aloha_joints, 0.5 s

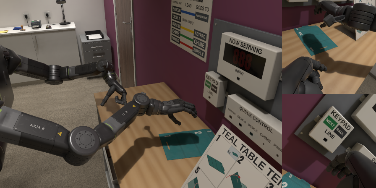R joints 60 14 -60 61 -14 -51 73, 750 -133 140, 58 -13 -81, 80 -13 59, 56, tips 15 11 124, 21 82 126, 4 83 125, -12 83 122, -27 85 109. L joints 48 34 -42 87 90 -69 17, 487 78 140, -46 -56 -69, -84 52 14, 72, tips 15 12 123, 15 -106 124, 6 -43 74, -10 -40 67, -21 -39 60. Torso joints 287. Base. Camera 305 -856 695, 29 84 -46, 94 -34 -3
[0.841, 0.596, -0.736, 1.516, 1.564, -1.201, 0.300, 0.75, 0.015, 0.012, 0.123, 0.015, -0.106, 0.124, 0.006, -0.043, 0.074, -0.010, -0.040, 0.067, -0.021, -0.039, 0.060, 1.055, 0.238, -1.043, 1.058, -0.253, -0.896, 1.267, 0.58, 0.015, 0.011, 0.124, 0.021, 0.082, 0.126, 0.004, 0.083, 0.125, -0.012, 0.083, 0.122, -0.027, 0.085, 0.109, 0.287, 0.000, 0.000, 0.000]

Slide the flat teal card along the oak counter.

[0.841, 0.596, -0.736, 1.515, 1.564, -1.201, 0.300, 0.75, 0.015, 0.012, 0.123, 0.016, -0.106, 0.124, 0.006, -0.043, 0.074, -0.010, -0.040, 0.066, -0.021, -0.039, 0.060, 1.054, 0.232, -1.042, 1.052, -0.239, -0.915, 1.293, 0.58, 0.015, 0.011, 0.124, 0.021, 0.082, 0.126, 0.004, 0.082, 0.125, -0.012, 0.083, 0.122, -0.027, 0.085, 0.109, 0.287, 0.000, 0.000, 0.000]
